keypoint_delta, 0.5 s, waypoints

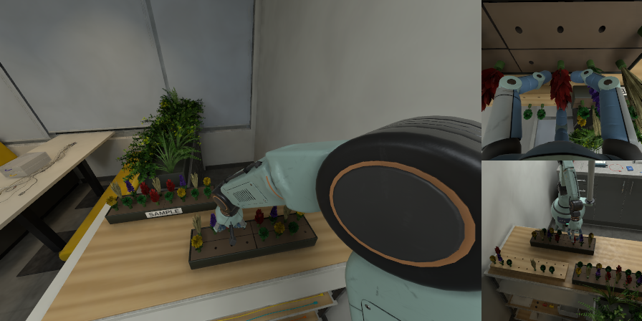R -46 542 396, -6 94 33, -93 -17 31, 36, tips 0 -27 145, 21 12 144, -23 13 145. Base. Camera 660, 0 54 84, 100 0 0

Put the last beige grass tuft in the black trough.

R511440522505501498496499501t500498501i503502501m498501500 B500500500
